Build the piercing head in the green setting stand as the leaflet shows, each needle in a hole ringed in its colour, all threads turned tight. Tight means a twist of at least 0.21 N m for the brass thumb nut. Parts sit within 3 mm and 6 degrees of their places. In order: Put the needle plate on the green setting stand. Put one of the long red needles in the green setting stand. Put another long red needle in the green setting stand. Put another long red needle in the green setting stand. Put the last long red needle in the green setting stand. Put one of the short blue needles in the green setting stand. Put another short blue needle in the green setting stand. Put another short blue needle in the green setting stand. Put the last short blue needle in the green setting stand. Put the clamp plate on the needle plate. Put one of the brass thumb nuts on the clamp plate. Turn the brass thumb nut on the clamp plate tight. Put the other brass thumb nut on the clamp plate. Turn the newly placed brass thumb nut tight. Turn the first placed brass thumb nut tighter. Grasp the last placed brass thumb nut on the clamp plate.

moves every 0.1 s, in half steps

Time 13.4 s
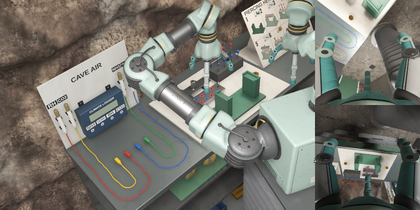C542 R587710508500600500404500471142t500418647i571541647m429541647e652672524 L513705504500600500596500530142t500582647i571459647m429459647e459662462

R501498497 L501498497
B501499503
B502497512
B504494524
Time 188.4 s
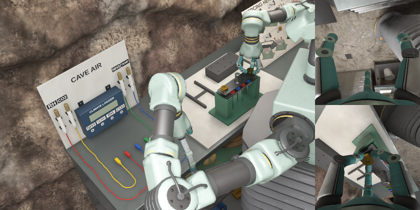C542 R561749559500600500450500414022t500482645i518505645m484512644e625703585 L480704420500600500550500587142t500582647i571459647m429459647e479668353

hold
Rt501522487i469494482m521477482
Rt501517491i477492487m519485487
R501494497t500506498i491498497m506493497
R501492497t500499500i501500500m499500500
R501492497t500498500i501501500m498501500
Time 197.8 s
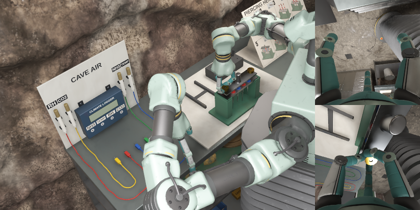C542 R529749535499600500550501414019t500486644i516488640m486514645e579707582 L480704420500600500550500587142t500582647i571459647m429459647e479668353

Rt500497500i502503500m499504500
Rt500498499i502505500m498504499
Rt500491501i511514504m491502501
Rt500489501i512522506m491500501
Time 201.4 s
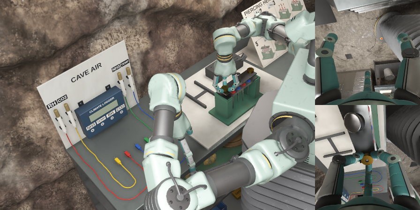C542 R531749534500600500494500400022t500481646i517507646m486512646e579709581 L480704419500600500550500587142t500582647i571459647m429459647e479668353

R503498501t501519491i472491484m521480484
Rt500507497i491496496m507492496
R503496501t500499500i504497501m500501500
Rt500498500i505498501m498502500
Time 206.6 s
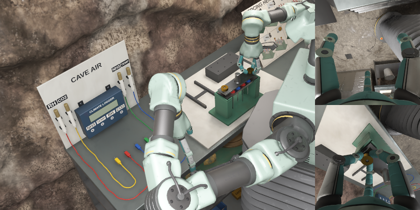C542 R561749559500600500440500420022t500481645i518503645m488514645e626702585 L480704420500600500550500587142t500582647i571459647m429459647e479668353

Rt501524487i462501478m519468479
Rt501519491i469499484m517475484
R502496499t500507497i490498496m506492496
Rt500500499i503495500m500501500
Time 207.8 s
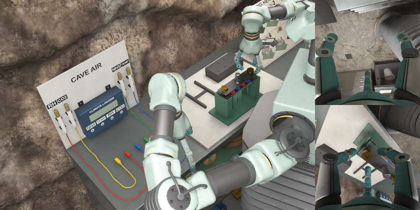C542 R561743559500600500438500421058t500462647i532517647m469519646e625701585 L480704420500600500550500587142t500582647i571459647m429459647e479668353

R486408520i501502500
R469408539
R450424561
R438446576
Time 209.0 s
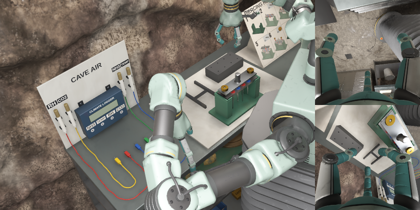C542 R544723581500600499438499421060t500463647i533519647m468519646e610688587 L480704420500600500550500587142t500582647i571459647m429459647e479668353

hold
hold
hold
hold
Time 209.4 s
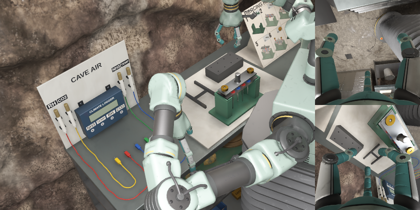C542 R544723581500600500439499421060t500463647i533519647m468519646e610688587 L480704420500600500550500587142t500582647i571459647m429459647e479668353

hold
hold
hold
hold
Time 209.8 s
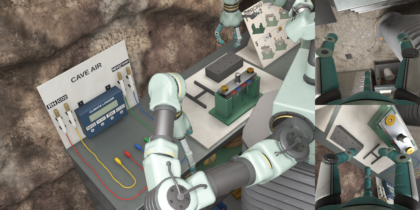C542 R544723581500600500439499421060t500463647i533519647m468519646e610688587 L480704420500600500550500587142t500582647i571459647m429459647e479668353

done
